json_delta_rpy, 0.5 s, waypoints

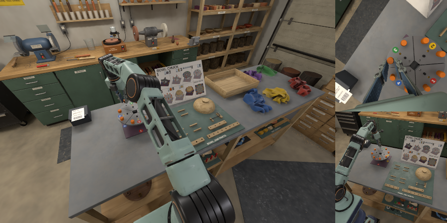R 754 59 165, 14 -10 -98, -59 -81 0, 21. Base. Camera -5 99 716, 66 -31 -68, -43 -90 0

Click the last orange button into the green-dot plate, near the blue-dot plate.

{"arm": {"position": {"x": 0.0, "y": 1.1, "z": -29.1}, "rotation": {"roll": -0.2, "pitch": -0.2, "yaw": -0.2}, "grip": 0.07}, "base": {"forward": -0.2, "left": -0.1, "turn_left": 0.0}}
